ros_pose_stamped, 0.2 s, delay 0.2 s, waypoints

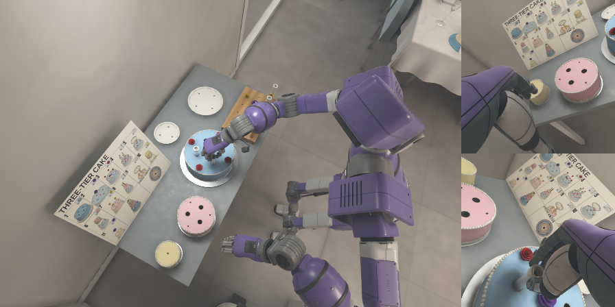R 549 3 887, 0 0 -100, 91 42 1, 14, tips 15 30 124, 23 59 125, 6 59 125, -10 43 56. L 371 341 982, 0 0 -100, -100 0 0, 96, tips 15 12 123, 21 -106 124, 4 -106 125, -13 -107 122. Base. Camera 464 466 1901, 1 -44 -90, -98 -20 8
right_pose: {position: {x: 0.5491, y: 0.0026, z: 0.8866}, orientation: {x: 0.537, y: 0.844, z: 0.002, w: 0.001}}
right_gripper: {position: 0.0144}
right_thumb: {thumb_x: 0.0148, thumb_y: 0.0300, thumb_z: 0.1239}
right_index: {index_x: 0.0232, index_y: 0.0593, index_z: 0.1253}
right_middle: {middle_x: 0.0057, middle_y: 0.0594, middle_z: 0.1249}
right_ring: {ring_x: -0.0098, ring_y: 0.0430, ring_z: 0.0557}
left_pose: {position: {x: 0.3710, y: 0.3409, z: 0.9817}, orientation: {x: -0.707, y: 0.707, z: 0.000, w: 0.000}}
left_gripper: {position: 0.0960}
left_thumb: {thumb_x: 0.0150, thumb_y: 0.0120, thumb_z: 0.1231}
left_index: {index_x: 0.0211, index_y: -0.1057, index_z: 0.1242}
left_middle: {middle_x: 0.0040, middle_y: -0.1062, middle_z: 0.1253}
left_ring: {ring_x: -0.0126, ring_y: -0.1069, ring_z: 0.1215}
base: {forward: 0.0000, left: 0.0000, turn_left: 0.000}

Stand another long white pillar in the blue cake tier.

right_pose: {position: {x: 0.5481, y: 0.0017, z: 0.8767}, orientation: {x: 0.537, y: 0.844, z: 0.000, w: 0.000}}
right_gripper: {position: 0.0007}
right_thumb: {thumb_x: 0.0148, thumb_y: 0.0289, thumb_z: 0.1239}
right_index: {index_x: 0.0232, index_y: 0.0583, index_z: 0.1252}
right_middle: {middle_x: 0.0057, middle_y: 0.0583, middle_z: 0.1249}
left_pose: {position: {x: 0.3713, y: 0.3409, z: 0.9808}, orientation: {x: -0.707, y: 0.707, z: 0.000, w: 0.000}}
base: {forward: 0.0000, left: -0.0004, turn_left: 0.000}
